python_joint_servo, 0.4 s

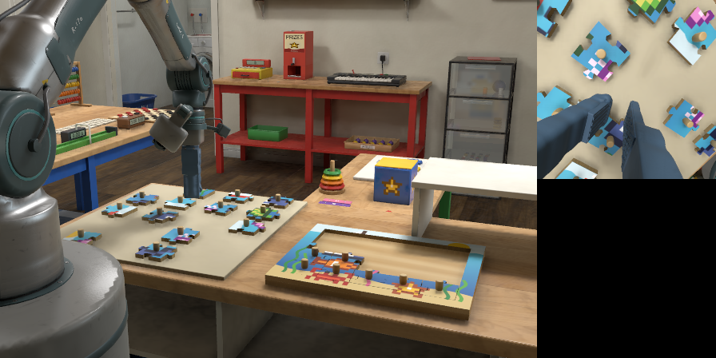R joints -15 48 86 -4 55 -104, 609 138 66, -13 -9 -99, -85 -50 15, 19. Torso joints 175. Base. Camera -434 -660 461, 83 49 -27, 50 -86 0
arm.servo_j([-0.255, 0.838, 1.493, -0.062, 0.952, -1.808])
arm.gripper.move(0.019)
torso.move(0.175)
base.move(0.000, 0.000, 0.000)

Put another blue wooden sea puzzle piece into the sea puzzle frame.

arm.servo_j([-0.436, 0.949, 1.261, -0.117, 1.038, -2.255])
